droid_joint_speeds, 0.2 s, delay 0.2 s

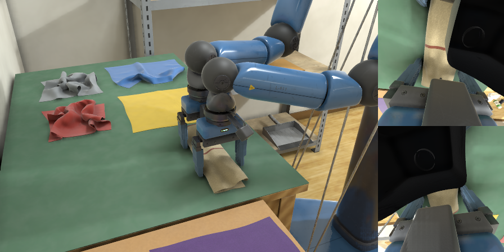R joints -21 16 86 1 -103 -67, 498 -53 817, -3 0 -100, 100 -3 -3, 94. L joints -19 17 85 0 -103 -72, 506 68 817, -3 1 -100, -100 3 3, 94. Torso joints 687. Base. Camera 808 668 1312, -30 -81 -50, -93 36 -2

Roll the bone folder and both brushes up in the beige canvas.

[0.01, 0.04, -0.07, 0.00, 0.03, -0.01, 0.11, 0.03, 0.05, -0.06, 0.02, 0.01, -0.02, 0.09, 0.000, 0.000, 0.000, 0.00]
